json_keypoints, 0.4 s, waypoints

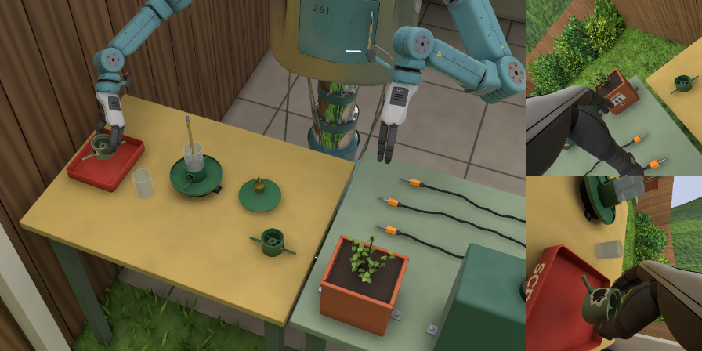R 436 -570 846, 43 -37 -82, 67 74 1, 51, tips 15 13 124, 21 79 125, 4 79 125. L 438 181 1063, 0 0 -100, -100 0 0, 96, tips 15 12 123, 21 -106 124, 4 -106 125. Base. Camera 1487 203 2137, -62 -19 -76, -27 96 -2
{"right": {"points": [384.6, -525.9, 945.0, 412.7, -596.9, 845.8, 460.1, -544.0, 846.8], "thumb": [15.3, 12.8, 124.3], "index": [21.0, 79.0, 125.4], "middle": [4.0, 78.6, 125.4]}, "left": {"points": [438.6, 181.3, 1182.7, 380.5, 181.3, 1062.8, 496.5, 181.3, 1062.7], "thumb": [15.2, 12.0, 123.1], "index": [21.2, -105.7, 124.2], "middle": [4.1, -106.2, 125.3]}, "base": [0.0, 0.0, 0.000]}

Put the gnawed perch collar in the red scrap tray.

{"right": {"points": [384.2, -528.6, 941.9, 416.7, -594.6, 843.0, 454.6, -553.0, 843.7], "thumb": [16.4, 35.2, 120.4], "index": [20.3, 64.3, 123.3], "middle": [3.8, 69.8, 123.5]}, "left": {"points": [438.4, 181.6, 1182.6, 380.3, 181.5, 1062.6, 496.3, 181.6, 1062.5]}, "base": [0.0, 0.1, 0.000]}
